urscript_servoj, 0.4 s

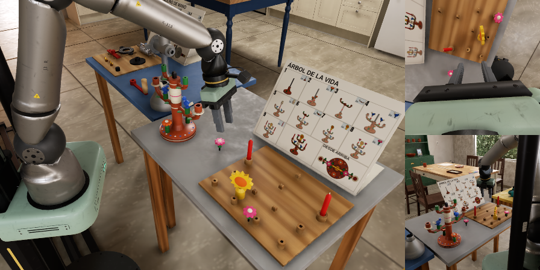R joints 1 13 12 109 -16 51 -121, 518 46 1021, 17 -14 -98, -63 -78 0, 42. Torso joints 488. Base. Camera 372 -649 1514, 9 79 -60, 99 -12 -1
servoj([0.0168, 0.2327, 0.2177, 1.9094, -0.2866, 0.8826, -2.1032])
rq_move(157)
set_torso([0.488])
set_base([0.000, 0.000, 0.0000])

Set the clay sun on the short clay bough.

servoj([0.1216, 0.3371, 0.1656, 1.9388, -0.3558, 0.6718, -2.2535])
rq_move(164)
set_base([0.000, 0.000, -0.0001])
